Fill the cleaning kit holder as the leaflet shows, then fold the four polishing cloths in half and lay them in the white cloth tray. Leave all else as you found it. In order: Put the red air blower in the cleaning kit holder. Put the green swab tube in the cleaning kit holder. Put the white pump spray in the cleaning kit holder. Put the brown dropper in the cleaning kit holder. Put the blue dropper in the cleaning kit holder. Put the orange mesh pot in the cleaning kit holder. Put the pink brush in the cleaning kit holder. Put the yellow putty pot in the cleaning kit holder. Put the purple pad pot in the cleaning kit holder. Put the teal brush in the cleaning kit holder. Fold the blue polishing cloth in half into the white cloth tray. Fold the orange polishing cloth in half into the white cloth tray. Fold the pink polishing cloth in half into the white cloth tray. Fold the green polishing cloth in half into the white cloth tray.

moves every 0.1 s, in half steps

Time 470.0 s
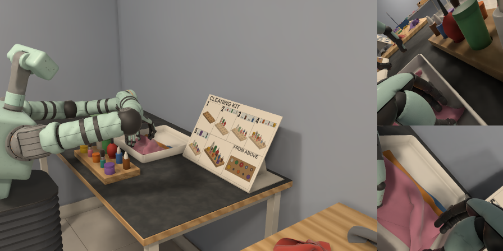C518 R452638631493600495581509558036t513515604i518563605m503564606e449592545 L429657656489599492449501586022t513478604i517443605m503444605e352623686

hold
hold
L498498500m500499500
L498500500
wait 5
L498500500
hold
hold
hold
hold
Lm500499501
hold
hold
Lt500496500i500505500m500504500
hold
Lt500496500i500505500m500504500
Lt500496500i500505500m500504500
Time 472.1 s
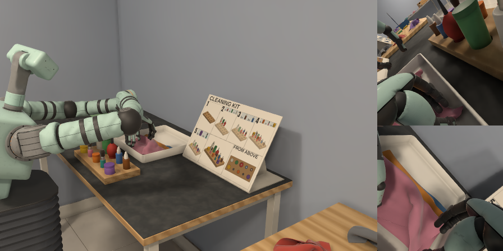C518 R452638631493600495581509558036t513515604i518563605m503564606e449592545 L429657656489599492449501586014t513475604i517448605m504447605e352623686

L496500499i500505500m500504501
Lt500496500i500505500
Lt500496500i500506500m500504501
Lt500496500i500506500m500504500
Lt500496500i500506499m500504500
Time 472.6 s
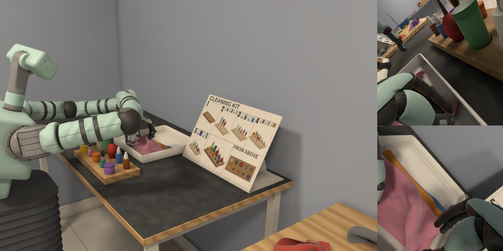C518 R452638631493600495581509558036t513515604i518563605m503564606e449592545 L429657656489599492449501586003t513470605i518455606m504453605e352623686

Lt500495500i500507498m500504500
Lt499495500m500504501
Lt499494500m500504501
Lt500497499m500505500
L498502500t500492498i500502499m500502499
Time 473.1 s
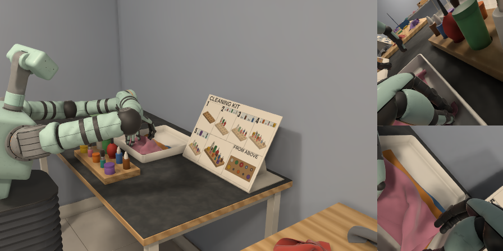C518 R452638631493600495581509558036t513515604i518563605m503564606e449592545 L429657656489599492449501586000t513469606i518460605m504458606e352623686

L498502500500500502500t501484494i499507497m500504497
Lt502478491i498511495m500506496
L498500500t502478491i498511495
Lt502479491m501506497
hold
